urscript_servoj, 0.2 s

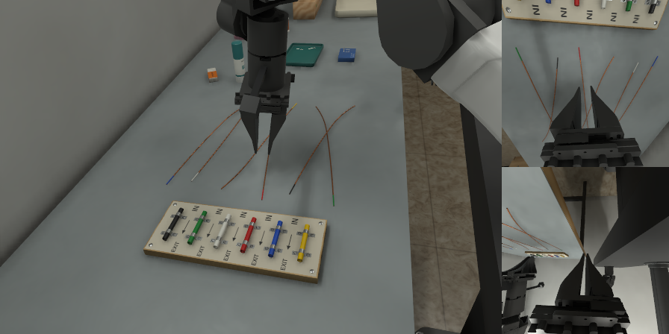R joints 7 -23 151 41 43 -74, 224 -184 881, 4 74 -67, -100 8 3, 4. L joints 36 58 45 72 93 -42, 475 47 856, 10 0 -99, 97 22 10, 18. Camera 290 520 1214, 32 -72 -61, -94 -33 -10
servoj([0.1139, -0.3968, 2.6312, 0.7225, 0.7450, -1.2832]) # right
rq_move(243) # right
servoj([0.6259, 1.0207, 0.7795, 1.2578, 1.6265, -0.7261]) # left
rq_move(194) # left

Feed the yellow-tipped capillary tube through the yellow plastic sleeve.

servoj([0.6335, 1.0771, 0.7079, 1.2754, 1.6265, -0.7254]) # left
rq_move(195) # left
